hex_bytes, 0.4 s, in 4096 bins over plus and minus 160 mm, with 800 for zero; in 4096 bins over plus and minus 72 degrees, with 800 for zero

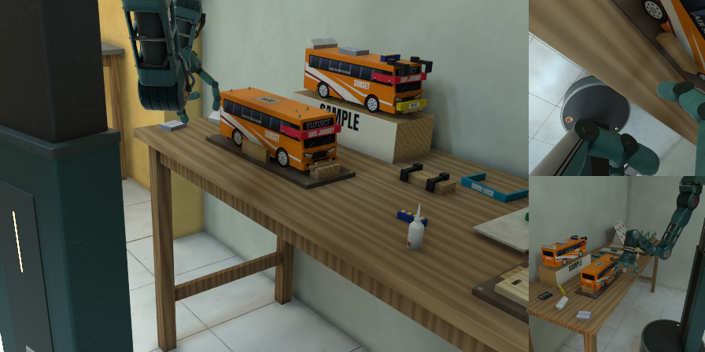R -167 349 1351, 25 97 -6, 70 -22 -68, 79, tips 0 29 107, 50 29 153, -50 29 153. Base. Camera 481, 1 36 93, 100 -3 0

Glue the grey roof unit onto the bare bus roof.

7FF7F57F780080080075E800800800800800800800800800BC283B8D2
